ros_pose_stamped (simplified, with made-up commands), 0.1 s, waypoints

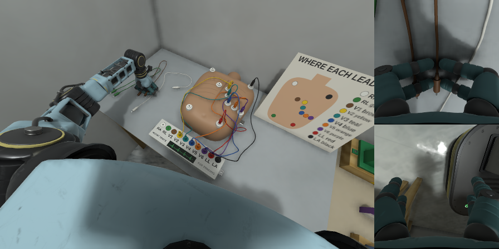R -52 -291 428, -5 0 -100, -5 100 0, 112, tips 19 -66 131, 19 66 131, -19 66 131, -19 -66 131. L 528 410 772, 2 0 -100, -3 -100 0, 6, tips 19 11 108, 19 -12 108, -19 -12 108, -19 13 108. Base. Head 20 62. Camera 110 21 1358, 44 16 -88, 33 -94 0
right_pose: {position: {x: -0.0519, y: -0.2906, z: 0.4282}, orientation: {x: 0.028, y: -0.999, z: -0.001, w: 0.024}}
right_gripper: {position: 0.1117}
right_thumb: {thumb_x: 0.0186, thumb_y: -0.0660, thumb_z: 0.1311}
right_index: {index_x: 0.0186, index_y: 0.0659, index_z: 0.1311}
right_middle: {middle_x: -0.0186, middle_y: 0.0658, middle_z: 0.1312}
right_ring: {ring_x: -0.0186, ring_y: -0.0659, ring_z: 0.1311}
left_pose: {position: {x: 0.5284, y: 0.4105, z: 0.7715}, orientation: {x: -1.000, y: 0.016, z: -0.009, w: 0.001}}
left_gripper: {position: 0.0062}
left_thumb: {thumb_x: 0.0186, thumb_y: 0.0108, thumb_z: 0.1084}
left_index: {index_x: 0.0186, index_y: -0.0116, index_z: 0.1084}
left_middle: {middle_x: -0.0186, middle_y: -0.0119, middle_z: 0.1078}
left_ring: {ring_x: -0.0186, ring_y: 0.0130, ring_z: 0.1077}
base: {forward: 0.0000, left: 0.0000, turn_left: 0.000}
head: {pan: 0.341, tilt: 1.082}

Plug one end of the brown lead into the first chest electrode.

right_pose: {position: {x: -0.0516, y: -0.2904, z: 0.4289}, orientation: {x: 0.028, y: -0.999, z: -0.004, w: 0.026}}
right_thumb: {thumb_x: 0.0186, thumb_y: -0.0658, thumb_z: 0.1312}
right_index: {index_x: 0.0186, index_y: 0.0657, index_z: 0.1312}
right_middle: {middle_x: -0.0186, middle_y: 0.0657, middle_z: 0.1312}
right_ring: {ring_x: -0.0186, ring_y: -0.0657, ring_z: 0.1312}
left_pose: {position: {x: 0.5278, y: 0.4117, z: 0.7681}, orientation: {x: -1.000, y: 0.015, z: -0.011, w: -0.003}}
left_gripper: {position: 0.0000}
left_thumb: {thumb_x: 0.0186, thumb_y: 0.0047, thumb_z: 0.1087}
left_index: {index_x: 0.0186, index_y: -0.0055, index_z: 0.1087}
left_middle: {middle_x: -0.0186, middle_y: -0.0145, middle_z: 0.1096}
left_ring: {ring_x: -0.0186, ring_y: 0.0145, ring_z: 0.1096}
base: {forward: 0.0001, left: -0.0001, turn_left: 0.000}
head: {pan: 0.339, tilt: 1.082}
